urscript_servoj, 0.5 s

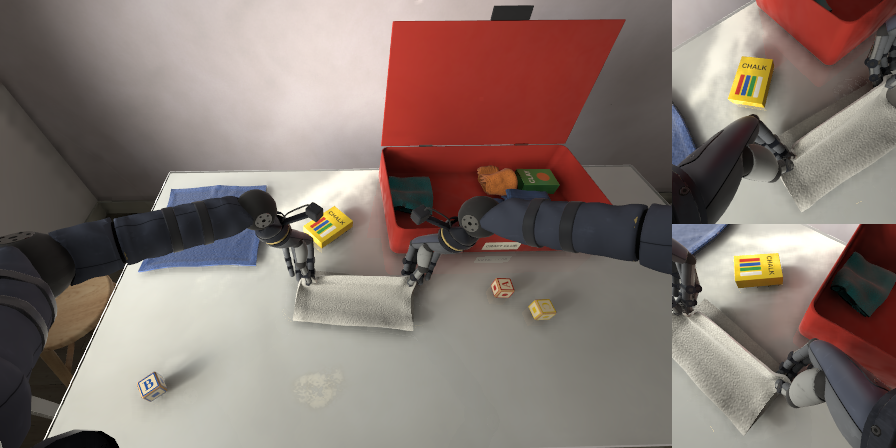R joints 82 32 -117 83 99 -40 38, 507 -103 45, -54 21 -82, 83 29 -48, 0, tips 16 43 122, 21 57 125, 5 55 124, -13 53 122, -27 55 109. L joints 56 42 -80 92 71 -59 52, 487 120 42, -49 -30 -82, -87 12 48, 0, tips 13 -37 125, 17 -50 125, 4 -50 127, -13 -47 122, -28 -49 110. Torso joints 703. Base. Head 8 50. Camera 127 11 670, 64 9 -77, 14 -99 0
servoj([1.4298, 0.5656, -2.0417, 1.4501, 1.7333, -0.7053, 0.6576]) # right
rq_move(255) # right
set_thumb([0.016, 0.043, 0.122]) # right
set_index([0.021, 0.057, 0.125]) # right
set_middle([0.005, 0.055, 0.124]) # right
set_ring([-0.013, 0.053, 0.122]) # right
set_little([-0.027, 0.055, 0.109]) # right
servoj([0.9781, 0.7248, -1.4031, 1.6053, 1.2342, -1.0244, 0.9146]) # left
rq_move(255) # left
set_thumb([0.013, -0.037, 0.125]) # left
set_index([0.017, -0.050, 0.125]) # left
set_middle([0.004, -0.050, 0.127]) # left
set_ring([-0.013, -0.047, 0.122]) # left
set_little([-0.028, -0.049, 0.110]) # left
set_torso([0.703])
set_base([0.000, 0.000, 0.0000])
set_head([0.1397, 0.8733])

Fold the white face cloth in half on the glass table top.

servoj([1.3923, 0.5389, -2.0255, 1.3842, 1.7590, -0.7223, 0.6051]) # right
set_thumb([0.018, 0.058, 0.115]) # right
set_index([0.020, 0.045, 0.120]) # right
set_middle([0.004, 0.053, 0.123]) # right
servoj([0.9679, 0.7027, -1.4045, 1.5590, 1.2475, -1.0184, 0.8848]) # left
set_thumb([0.018, -0.064, 0.114]) # left
set_index([0.019, -0.036, 0.120]) # left
set_middle([0.005, -0.040, 0.122]) # left
set_ring([-0.013, -0.048, 0.122]) # left
set_little([-0.028, -0.050, 0.109]) # left
set_base([0.000, 0.000, 0.0001])
